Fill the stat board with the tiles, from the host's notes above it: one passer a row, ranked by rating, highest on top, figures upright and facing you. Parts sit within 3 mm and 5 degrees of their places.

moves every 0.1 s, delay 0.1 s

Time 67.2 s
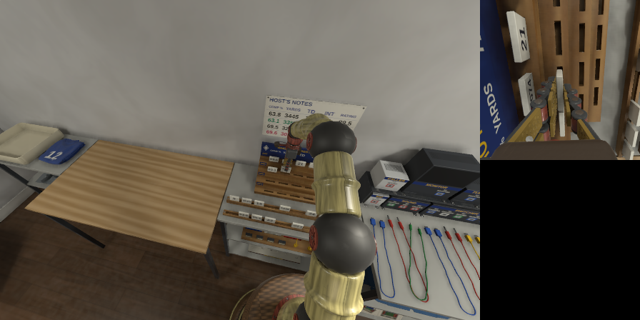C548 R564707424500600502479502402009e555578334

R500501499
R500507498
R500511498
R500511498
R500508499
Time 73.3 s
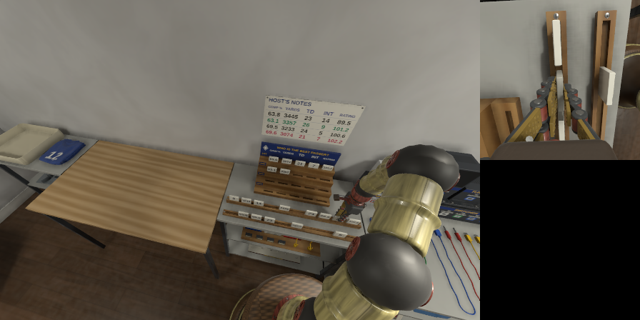C548 R629732360500600499479499402009e593576312

R499491499
R499478499
R498463501
R495452505
R489451512
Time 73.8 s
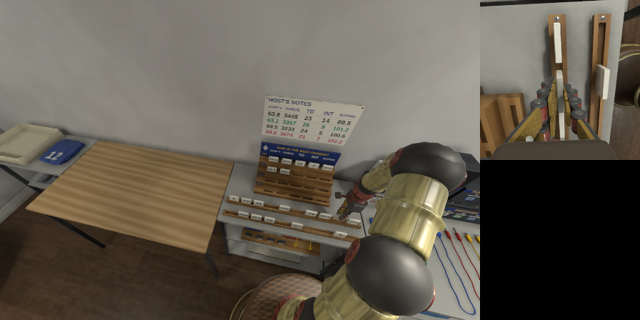C548 R629725360500600500479500402009e591571309

R482455522
R476464530
R472472536501500500500
R469481539
R467487540
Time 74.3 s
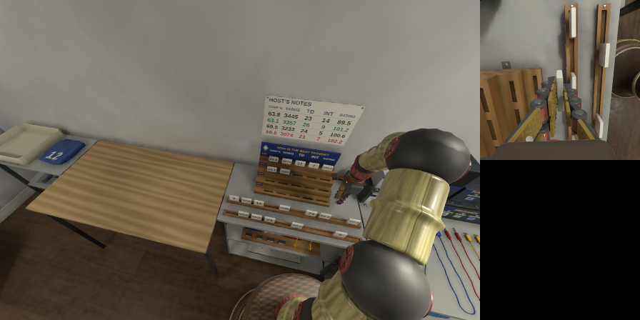C548 R620705373501600500479500402009e581562308

R467492542
R467495542
R467498542
R467500542502500500500
R467503542
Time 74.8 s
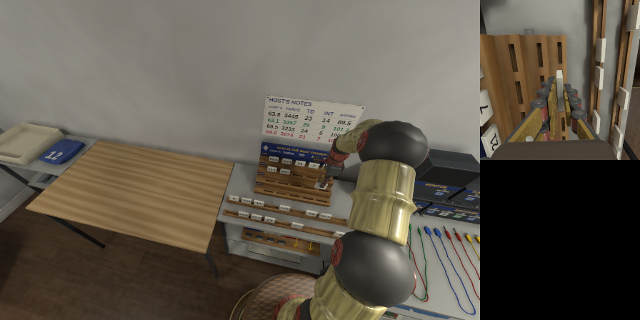C548 R603701394501600500479500402009e573565318

R467506542
R470507539502500501500
R474508533
R480506525
R485505516
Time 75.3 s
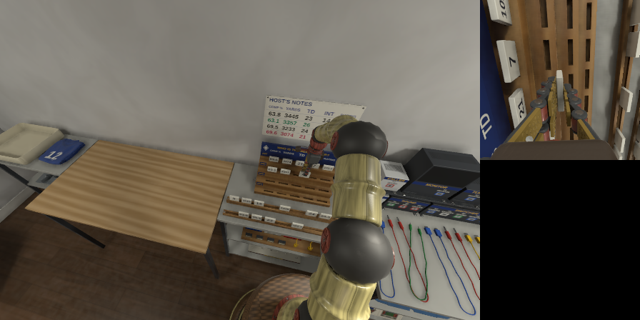C548 R587705415500600501479501402009e566575329

R491504509
hold
hold
hold
hold
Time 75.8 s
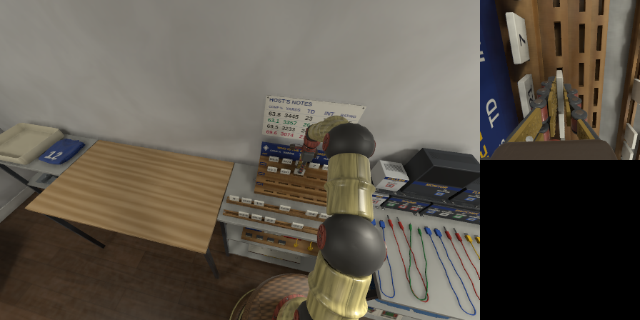C548 R583708420500600502479502402009e564578332

R500503499
R500509499
R500511498500500499500
R499509498
R499508498
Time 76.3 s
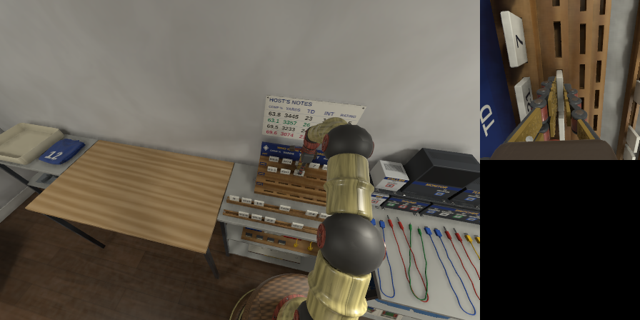C548 R583711420500600502479502402009e565580334

R499508498
R500504499
hold
Re502501506
hold
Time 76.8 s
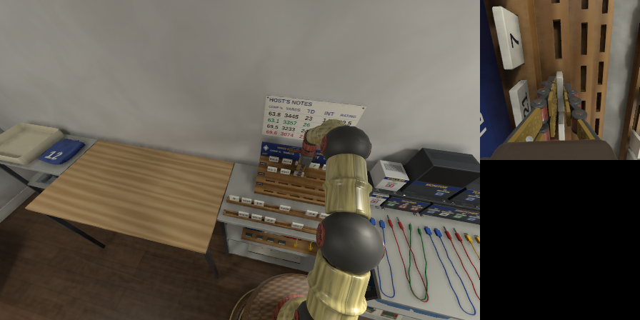C548 R583714420501600502479502402009e565582335

hold
R499499498500500500511
hold
hold
hold
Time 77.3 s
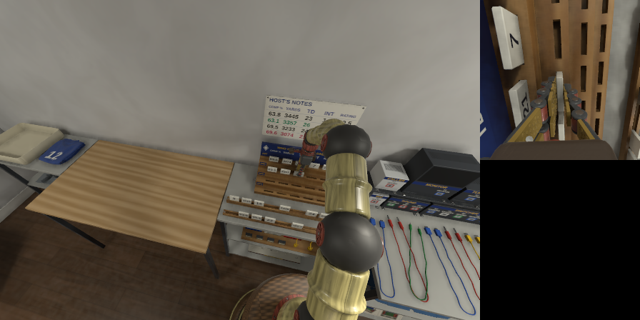C548 R583714420501600502479502402009e565581335

hold
hold
R500495499
R500484499
R497471499
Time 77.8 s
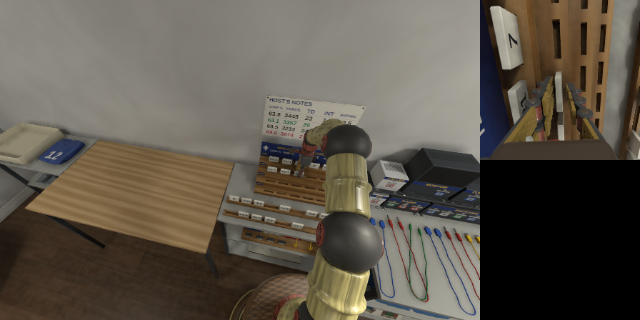C548 R583714419501600502479502402020e565581335

R484462495
R468463489
R455472485
R447484483
R445494482
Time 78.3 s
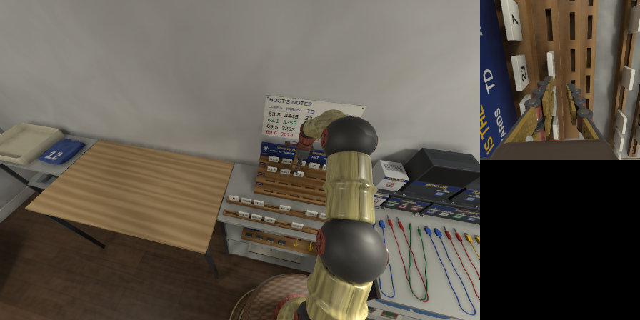C548 R570698415501600503479503402020e555568326

R445498483499500501500
R445501482
R445504482
R446506482
R446507482
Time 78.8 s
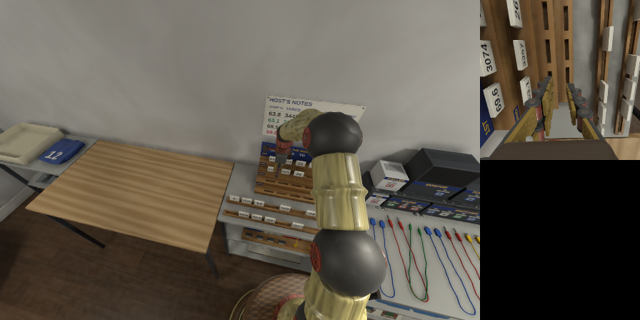C548 R544699407501600502479502402020e545564322

R447510482499500501500
R447512483
R448514483
R449516483
R451519483
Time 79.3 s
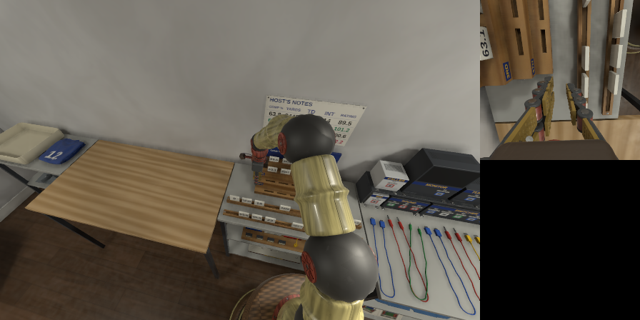C548 R517705398501600501479501402020e532564320

R452522484499500501500
R455528485
R461534487
R475537491
R489536495
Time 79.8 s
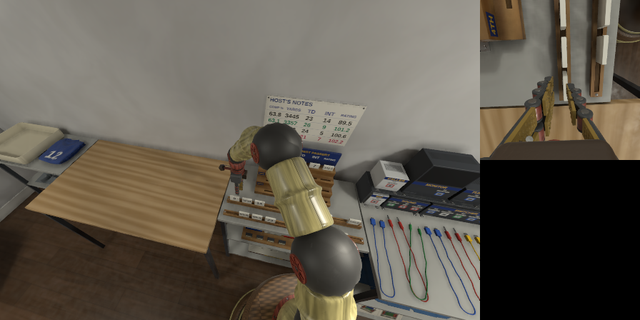C548 R491721389501600500479500402020e516574324

R498528498
R502520499
R502508500
hold
hold
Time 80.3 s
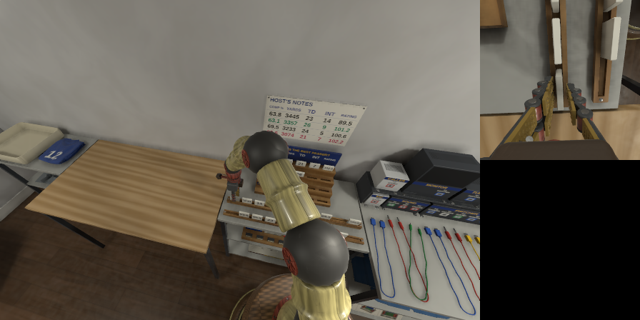C548 R490732389500600500479500402020e514580327

hold
hold
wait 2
R502498500
hold
hold
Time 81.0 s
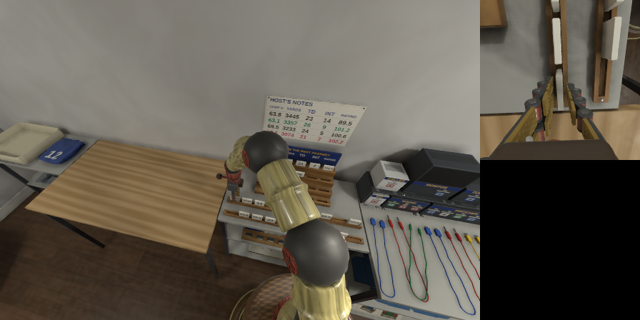C548 R490732389500600500479500402020e515580327

hold
R501498499500500500480
hold
hold
hold
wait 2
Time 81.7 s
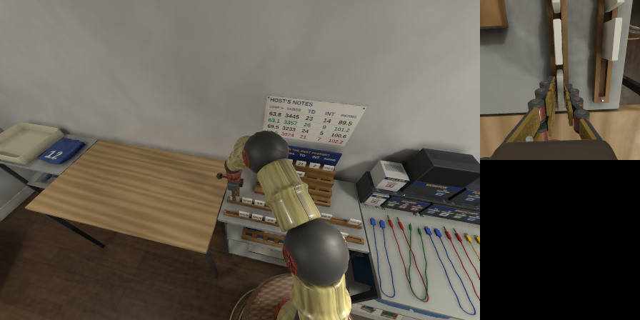C548 R490732389500600500479500402010e515580327

hold
hold
hold
hold
R501491499
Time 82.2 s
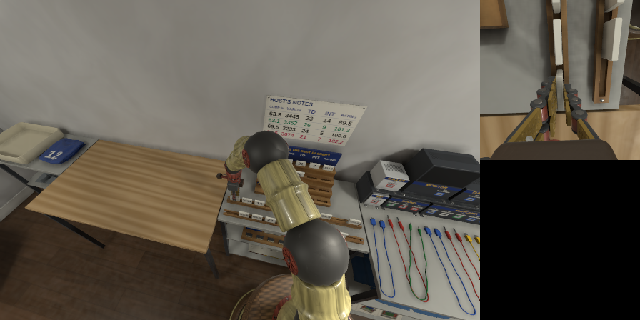C548 R490732389500600500479500402009e515580327

R501478499
R504463500
R510453500
R520450503
R531454506
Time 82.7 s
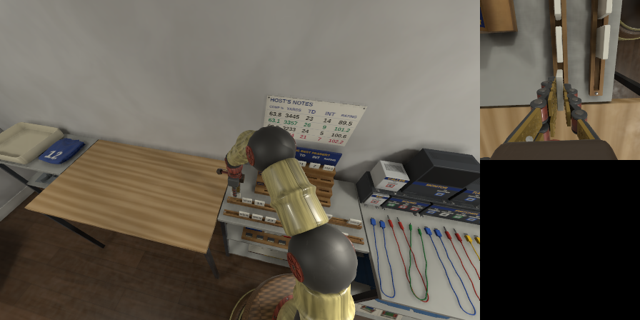C548 R492720389500600501479501402009e518572322

R541462508
R545469510500500500500
R548473510
R550477509
R552480510
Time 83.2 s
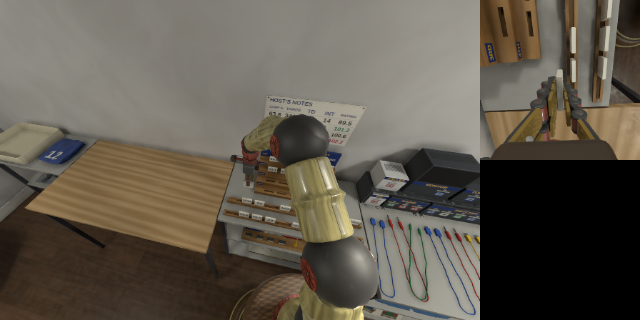C548 R511701394499600501479500402009e530561317

R553484511
R554486511501500499500
R554488511
R554490510
R554492511
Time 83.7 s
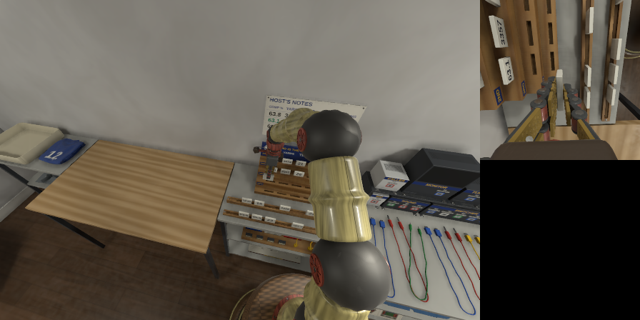C548 R537694401499600501479501402009e542559317

R554495511
R554497511
R554498511501500499500
R554499511
R554502510
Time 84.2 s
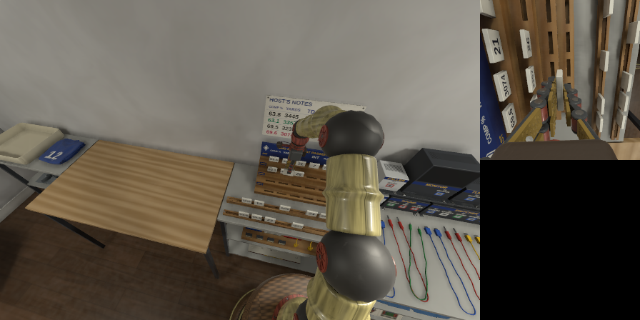C548 R565692407499600501479501402009e555562320

R553505511
R552509511
R551513511501500499500
R545518509
R534523506
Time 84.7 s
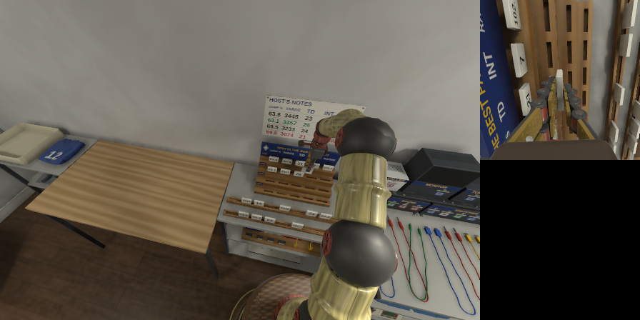C548 R592696414500600502479501402009e568570326

R520523503
R507519501
R500511500
R498504499
hold
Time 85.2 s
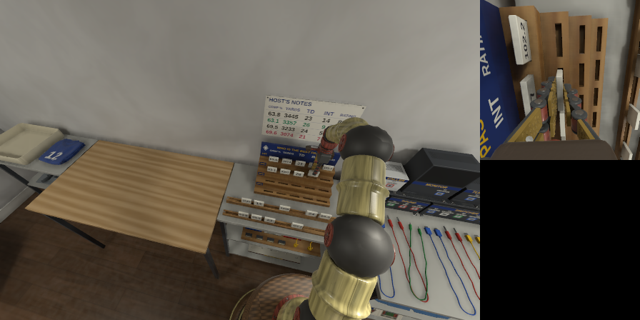C548 R602707416500600502479502402009e574579331

hold
hold
hold
R498498498
R497498498
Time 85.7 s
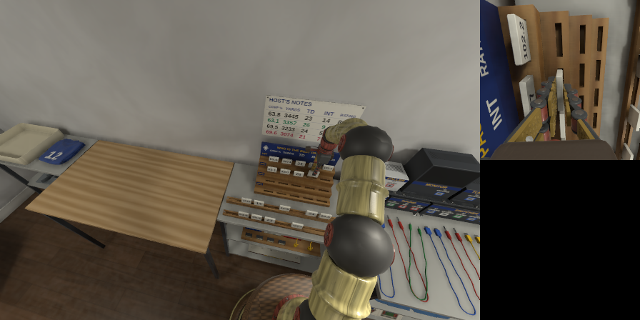C548 R602707416500600502479502402009e574579331

R497498498
hold
hold
R499503499
R499509499
R499512499
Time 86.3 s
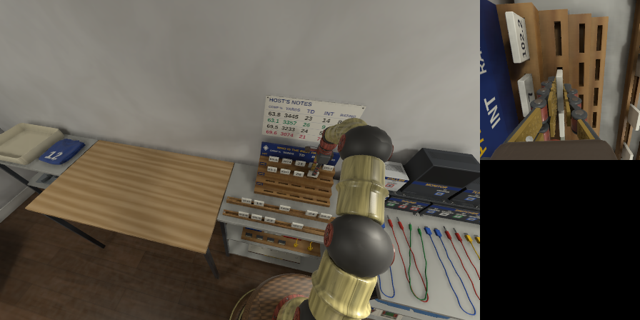C548 R602708416500600502479502402009e574579331

R499510499
R499507499
R499506498
hold
hold
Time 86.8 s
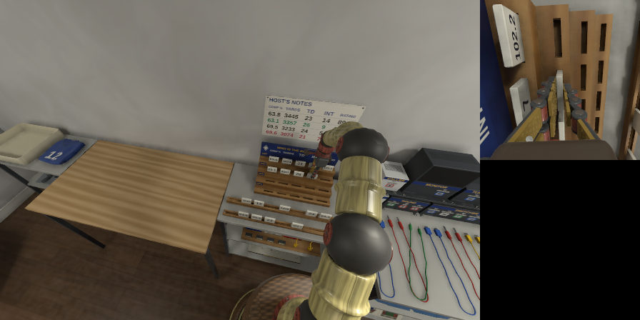C548 R601714416500600502479502402009e574582333

R499499499500500500511
hold
hold
hold
hold
hold
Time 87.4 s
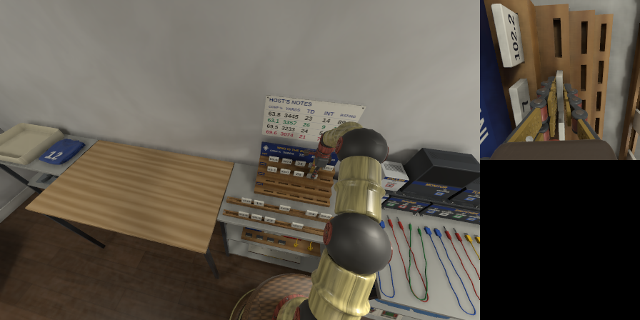C548 R602714416501600502479502402011e574582333

hold
hold
R499496498
R499484499
R499470498
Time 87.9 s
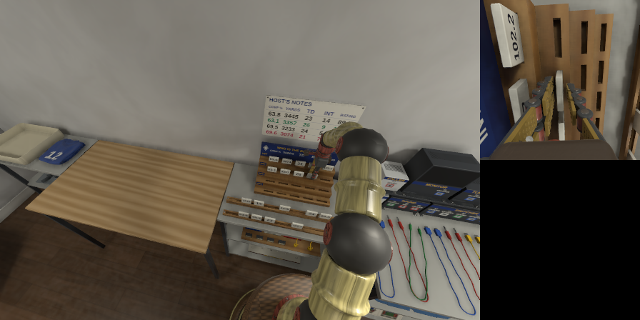C548 R602714416500600502479502402020e574582333

R497456492
R493452481
R487456469
R482467460499500500500
R478483453
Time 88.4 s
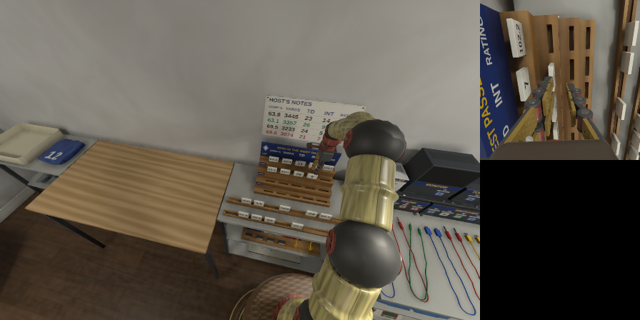C548 R599695409501600503479503402020e571568322

R477494451
R476506450
R476511451
R476518452498500501500
R477522454
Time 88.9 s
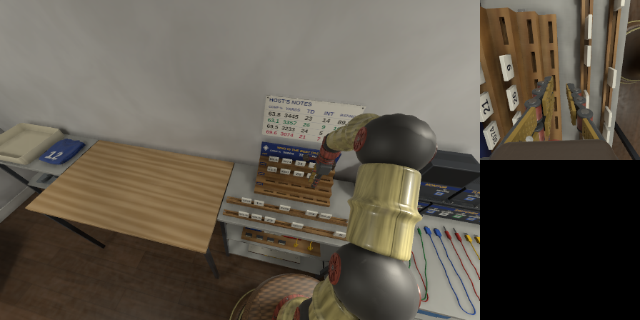C548 R588693385501600502479503402020e564555307

R478526456
R479529457499500500500
R481532460
R482536463
R484541468
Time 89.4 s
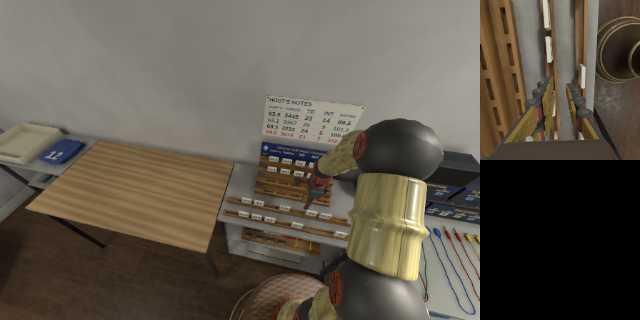C548 R578708363501600501479501402020e561554303

R487544473
R492542483
R496537492
R499527498
R500519498
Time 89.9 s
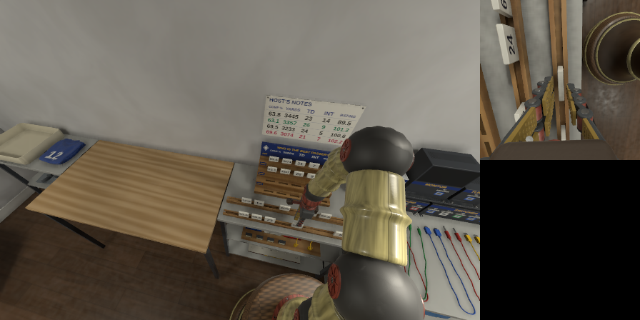C548 R573730352501600500479500402020e562564311

R500508499500500500500
hold
hold
R500498499
hold
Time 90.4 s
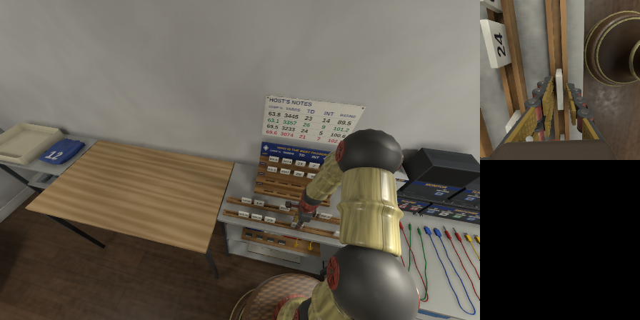C548 R573735352500600500479500402020e563568314

R501499500
hold
hold
hold
R500498499500500500480
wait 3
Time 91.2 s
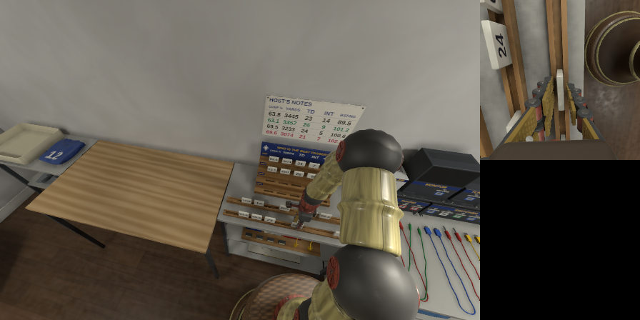C548 R573735352500600500479500402020e563568315

hold
hold
hold
hold
hold
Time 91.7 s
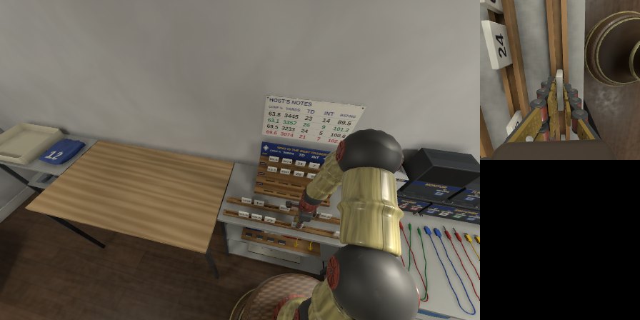C548 R573735352500600500479500402009e563568315

hold
R500491499
R500477499
R505463505
R513455514
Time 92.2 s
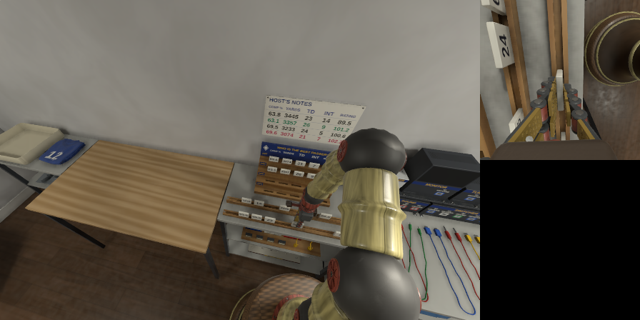C548 R573731352500600500479500402009e562565312

R521456525
R528464534500500500500
R533473540
R536479543
R536483544
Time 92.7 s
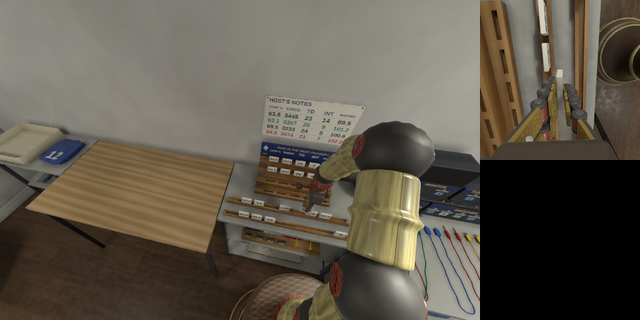C548 R584713366500600500479500402009e565558308

R536487543502500499500
R536490543
R536491543
R536493544
R536496545
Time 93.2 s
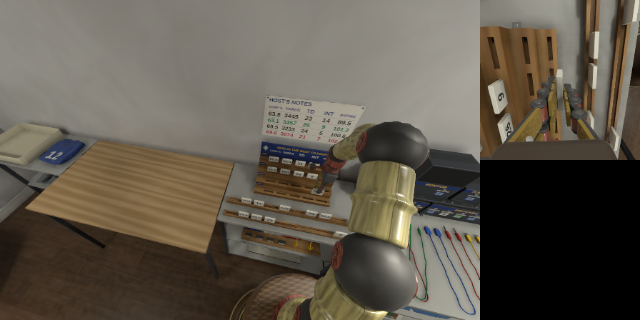C548 R602707389500600501479501402009e574565317

R534498541
R530499535502500499500
R522500527
R515501519
R508501511
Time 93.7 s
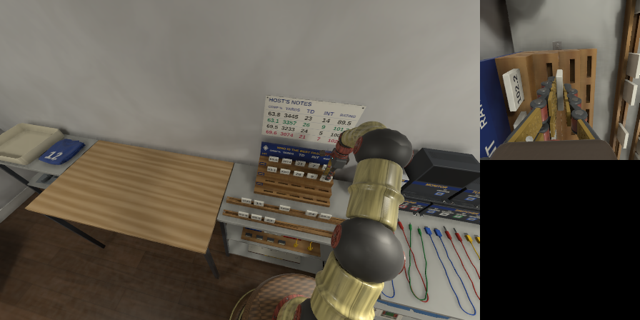C548 R618707409500600501479501402009e581579327

R503500503
hold
hold
hold
hold
